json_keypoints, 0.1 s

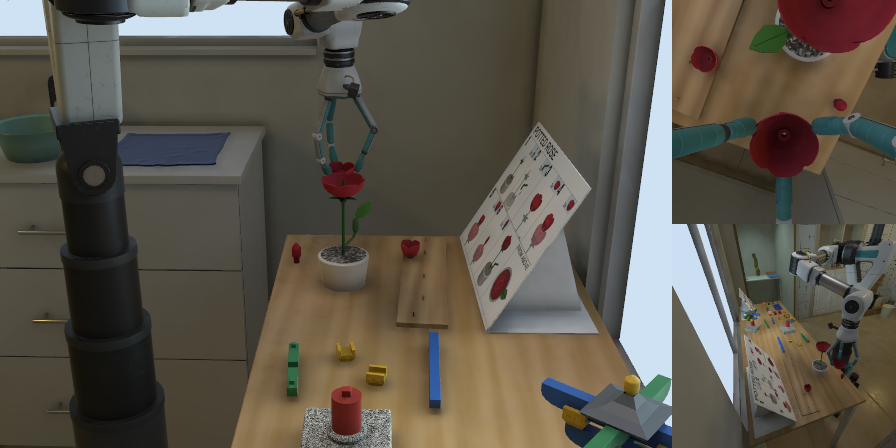R 498 166 199, 1 1 -100, -84 55 0, 55, tips 0 -34 199, 29 17 199, -30 17 199. Base. Camera -98 -1296 699, 35 86 -37, 93 -37 -1
{"arm": {"points": [496.6, 164.8, 319.0, 529.1, 145.1, 199.1, 466.1, 186.2, 198.9], "thumb": [0.0, -33.8, 199.5], "index": [29.3, 17.0, 199.4], "middle": [-29.8, 17.2, 199.5]}, "base": [0.0, 0.0, 0.000]}

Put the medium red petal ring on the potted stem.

{"arm": {"points": [480.3, 115.6, 373.1, 506.0, 101.4, 252.9, 454.2, 132.1, 253.3], "thumb": [0.0, -30.2, 199.0], "index": [23.5, 13.8, 198.4], "middle": [-24.0, 14.1, 198.5]}, "base": [0.0, -0.1, 0.000]}
